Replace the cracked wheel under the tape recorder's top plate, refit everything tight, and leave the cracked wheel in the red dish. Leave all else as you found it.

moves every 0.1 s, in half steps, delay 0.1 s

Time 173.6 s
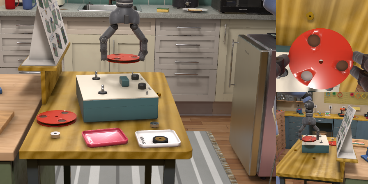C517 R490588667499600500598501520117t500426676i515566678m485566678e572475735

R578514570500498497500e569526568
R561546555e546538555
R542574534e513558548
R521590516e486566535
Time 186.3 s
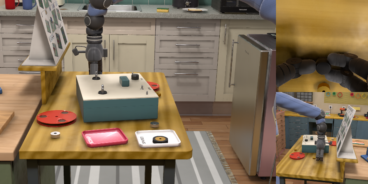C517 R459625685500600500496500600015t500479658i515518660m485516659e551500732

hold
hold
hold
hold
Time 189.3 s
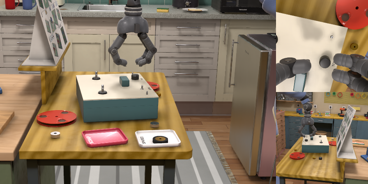C517 R496593644499600500595501530036t500470658i515528660m485529660e562478728

hold
hold
hold
R504514498t500504500i500496500m500496500
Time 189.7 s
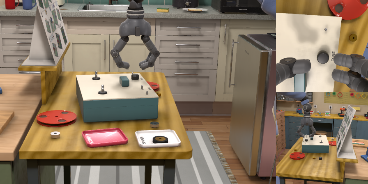C517 R498595642500600500598500520036t500470658i515528660m485529660e560479727

R502530497i500499500m500499500
R502538497i500497500m500497500e488522506
R502536497t500501500i500499500m500499500e489520504
R502528497499500502500t500502499i500498499m500498499e492518507
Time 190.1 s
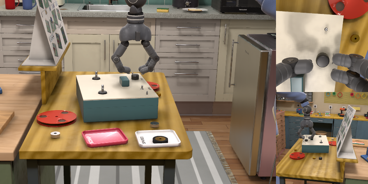C517 R498600642501600500598499520031t500473658i515526660m485527660e558482727

R501516498t500499500i500499500m500499500
R501506498t500501500i500498500m500498500
Rt500499500i500500501m500500501
Rt500502500i500498500m500498500
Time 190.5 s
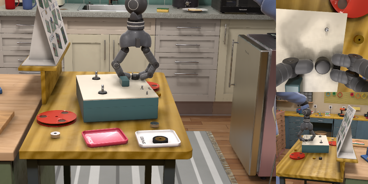C517 R498605642500600500598500520028t500474658i515525660m485525660e557484728

Rt500500501i500500501m500500501
Rt500503501i500496500m500496500
Rt500504500i500495500m500495500
Rt500505500i500495500m500495500
Rt500499500i500495500m500495500
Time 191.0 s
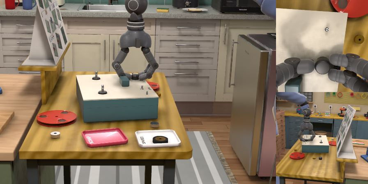C517 R498605642500600500598500520021t500477659i515521660m485521660e557484728

Ri500499500m500495500
Rm500495500
Rt500504498i500497499m500498499
Rt500511495i500492496m500494496
Rt500511495i500491496m500493496
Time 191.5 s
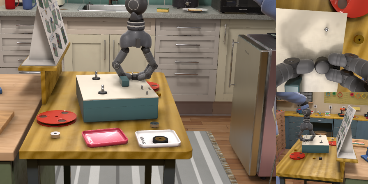C517 R498605642500600500598500520020t500476659i515519660m485517661e557484728

Rt500511494i500491495m500492495
Ri500490495m500491495
Rt500512494i500489495m500490495
Rm500490496
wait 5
R501492498
R501488498
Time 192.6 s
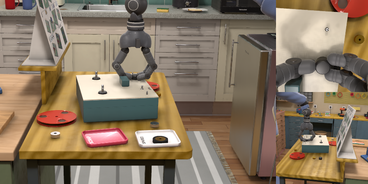C517 R498605642500600500598500520015t500479658i515518660m485515660e557484728

R501484498i500488495m500490495
R501482498t500514492i500486493m500489493
R502480497t500516491i500485492m500487493
R502486497t500513494i500488494m500490495
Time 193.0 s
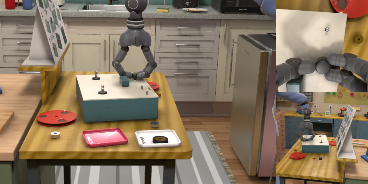C517 R498603642500600499598500520015t500479658i515518660m485515659e558484728

R501488498t500511494m500492496
R501488498
hold
R502494497
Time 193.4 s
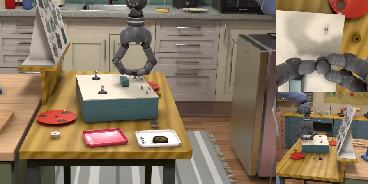C517 R498601642500600499598500520015t500479658i515518660m485515659e559483728

hold
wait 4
R501500498
hold
hold
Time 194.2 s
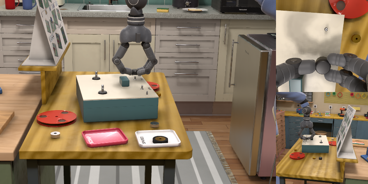C517 R498601642500600500598500520015t500479658i515518660m485515659e559482728

hold
R501472496502506501500t500509496i500490495m500495498
R497450500503518500500t500507497i500492496m500496499
R473442519501544498500t500506498i500493496m500497499e516480499
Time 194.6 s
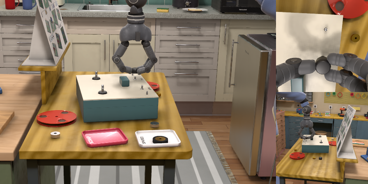C517 R498598642500600500599500517015t500479658i515518660m485515660e559482728

R446452541500570500500t500505498e519470492
R425470558500584500500e509480492
R416486564502586501500i500494497e491506498
R413496567502586501500e479528504
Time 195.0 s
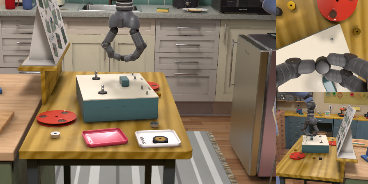C517 R486590652501600500595499467016t500478659i515518660m485516660e562476726

R413498567502586501500i500493497e476532502
R414498565502586501500e478512486
R414498565502586501500e475504476
R413496564503586502500e469516478
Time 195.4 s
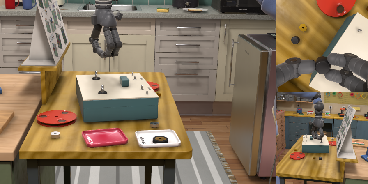C517 R467590666501600499557499418016t500478658i515518660m485516660e558480725

R414500565503582502500e462534484
R417516565503564502500e457542484
R425534558502542501500t500504498i500494497m500497499e455546483
R447564540502520501500e459554491
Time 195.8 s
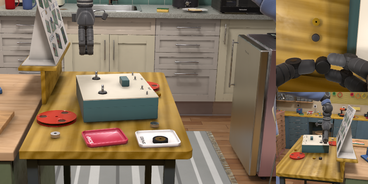C517 R449592680501600499509499400016t500478658i515518660m485516660e551485721

R473590519e466562504
R491602505t500505498e475562513
R500596500e479562517
R502580497e483564519
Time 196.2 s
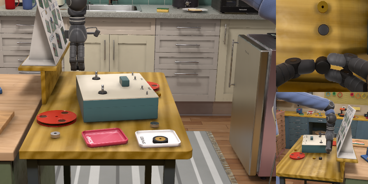C517 R443610685501600500503500400017t500478658i515518660m485516660e544495721

R502562497
R502544497t500503499i500496498m500499499
R502528497
R502510497
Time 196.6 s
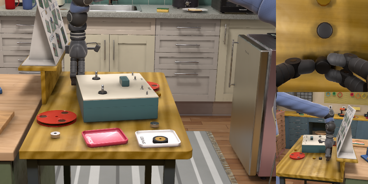C517 R443623685501600500503500400017t500478659i515518660m485516660e542505724

hold
hold
R502498497
R502502497
R501506498
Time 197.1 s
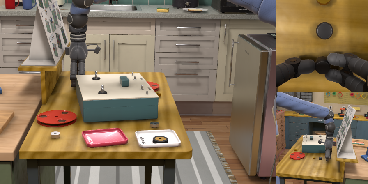C517 R444624685501600500503500400017t500477659i515518660m485516660e542506724

R501508498
R501506498
R501496498t500504499i500495498m500498500
hold
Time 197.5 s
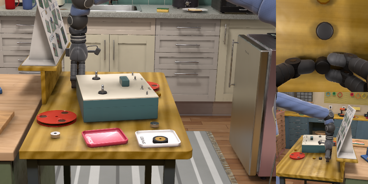C517 R444625685500600500503500400017t500478658i515518660m485516660e541507724

hold
Rt500504498
R502498497
hold
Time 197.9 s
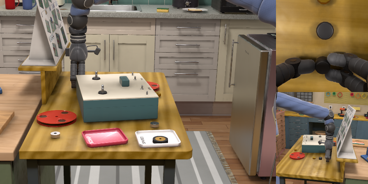C517 R443625685500600500504500400017t500478659i515518660m485516660e541507724

Rt500503499i500497499
Rt500501500i500499500m500499500
Rt500499500i500501500m500501500
Rt500497500i500503500m500503500
